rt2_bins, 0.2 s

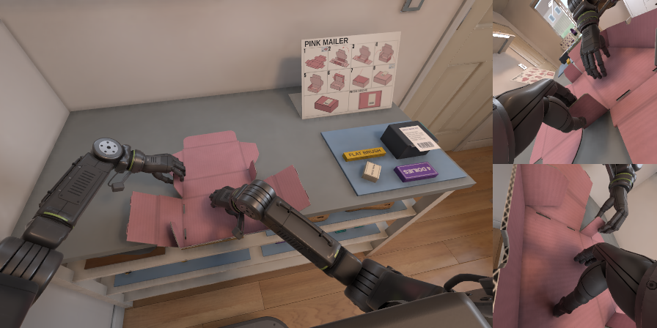R 453 -21 13, 14 -7 -99, 66 75 4, 81, tips 12 -12 103, 17 83 106, 3 88 106, -11 90 102, -23 88 86. L 568 116 53, 4 -28 -96, -1 96 -28, 19, tips 13 -24 105, 17 -55 106, 3 -55 106, -10 -56 102, -23 -58 92. Base. Head -11 50. Camera 124 -16 623, 63 -13 -77, -20 -98 0

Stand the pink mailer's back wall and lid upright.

0 128 128 128 128 128 128 33 128 128 128 128 129 128 128 129 128 128 128 128 128 128 128 128 127 128 130 128 128 223 128 126 128 128 131 128 128 131 128 128 130 128 128 130 128 128 128 128 128 128
